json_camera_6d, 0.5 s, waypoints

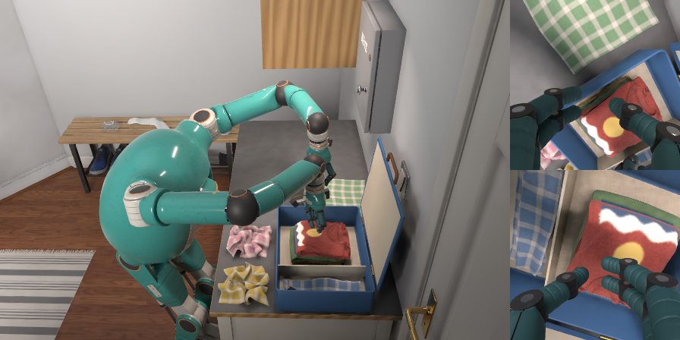R 204 183 1480, 12 84 53, -30 -48 83, 12, tips 0 -15 146, 12 15 147, -12 14 147. L 229 35 1592, 11 79 60, 78 31 -55, 29, tips 0 24 145, 12 -22 146, -12 -22 146. Base. Camera 1187, -4 -80 -59
{"right": {"position": [0.204, 0.183, 1.480], "rotation": [-0.945, 0.260, -0.198, -0.303, -0.475, 0.826], "gripper": 0.012, "thumb": [0.000, -0.015, 0.146], "index": [0.012, 0.015, 0.147], "middle": [-0.012, 0.014, 0.147]}, "left": {"position": [0.229, 0.035, 1.592], "rotation": [0.618, -0.533, 0.578, 0.778, 0.307, -0.548], "gripper": 0.029, "thumb": [0.000, 0.024, 0.145], "index": [0.012, -0.022, 0.146], "middle": [-0.012, -0.022, 0.146]}, "base": [0.000, 0.000, 0.000]}

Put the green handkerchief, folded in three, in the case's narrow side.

{"right": {"position": [0.202, 0.090, 1.560], "rotation": [-0.614, 0.487, -0.621, -0.784, -0.286, 0.551], "gripper": 0.035, "thumb": [0.000, -0.027, 0.146], "index": [0.012, 0.026, 0.147], "middle": [-0.012, 0.026, 0.147]}, "left": {"position": [0.226, -0.031, 1.701], "rotation": [0.395, -0.574, 0.717, 0.915, 0.175, -0.363], "gripper": 0.036, "thumb": [0.000, 0.028, 0.145], "index": [0.012, -0.026, 0.146], "middle": [-0.012, -0.026, 0.146]}, "base": [0.000, 0.000, 0.000]}
